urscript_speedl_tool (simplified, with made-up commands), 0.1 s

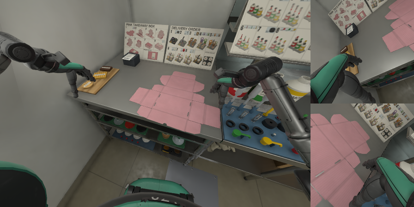R 296 363 355, -1 100 -10, 9 10 99, 96, tips 15 -12 123, 21 106 124, 4 106 125, -13 107 122, -28 104 102. L -319 294 366, -2 100 -3, -19 -3 -98, 96, tips 15 12 123, 21 -106 124, 4 -106 125, -13 -107 122, -28 -104 102. Base. Head 7 42. Camera 486, -1 75 66, 100 1 0

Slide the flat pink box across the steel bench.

right: speedl(in_tool([-0.020, 0.026, 0.037, 0.00, 0.00, 0.00]), a=5)
right: rq_move(0)
right: set_thumb([0.000, 0.000, 0.000])
right: set_index([0.000, 0.000, 0.000])
right: set_middle([0.000, 0.000, 0.000])
right: set_ring([0.000, 0.000, 0.000])
right: set_little([0.000, 0.000, 0.000])
left: speedl(in_tool([0.127, -0.131, 0.063, -0.04, 0.01, 0.16]), a=5)
left: rq_move(0)
left: set_thumb([0.000, 0.000, 0.000])
left: set_index([0.000, 0.000, 0.000])
left: set_middle([0.000, 0.000, 0.000])
left: set_ring([0.000, 0.000, 0.000])
left: set_little([0.000, 0.000, 0.000])
set_base([0.000, 0.000, 0.00])
set_head([0.00, 0.00])
